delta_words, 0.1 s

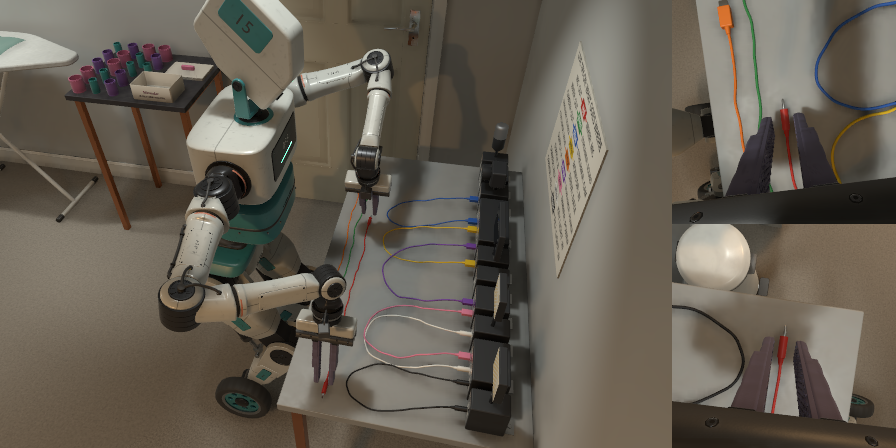R -48 1110 685, -6 96 -29, -98 0 22, 23. L 83 1099 1262, 6 96 28, 98 0 -22, 23. Base. Camera 1159, -1 68 74, 100 2 0

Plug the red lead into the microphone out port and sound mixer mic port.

R down 18 away 1 tipaway 0 L right 0 B500500500
